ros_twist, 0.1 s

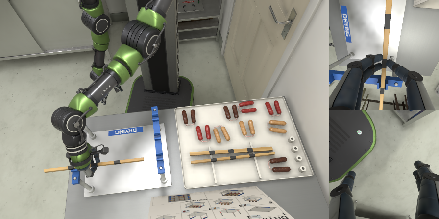R 146 -273 482, 14 -10 -99, 81 -57 17, 126, tips 0 -75 146, 12 74 147, -12 74 147. L 737 -61 980, -7 0 -100, 97 24 -7, 6, tips 0 12 145, 12 -11 147, -12 -10 147. Base. Camera 959 276 1820, -49 -13 -87, -15 99 -6

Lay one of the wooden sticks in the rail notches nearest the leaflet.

right_twist: {linear: {x: 0.000, y: 0.000, z: 0.000}, angular: {x: 0.00, y: 0.00, z: 0.00}}
right_gripper: {position: 0.126}
right_thumb: {thumb_x: 0.000, thumb_y: 0.000, thumb_z: 0.000}
right_index: {index_x: 0.000, index_y: 0.000, index_z: 0.000}
right_middle: {middle_x: 0.000, middle_y: 0.000, middle_z: 0.000}
left_twist: {linear: {x: 0.001, y: 0.008, z: -0.011}, angular: {x: 0.00, y: 0.00, z: 0.00}}
left_gripper: {position: 0.000}
left_thumb: {thumb_x: 0.000, thumb_y: 0.000, thumb_z: 0.000}
left_index: {index_x: 0.000, index_y: 0.000, index_z: 0.000}
left_middle: {middle_x: 0.000, middle_y: 0.000, middle_z: 0.000}
cmd_vel: {linear: {x: 0.000, y: 0.000}, angular: {z: 0.00}}
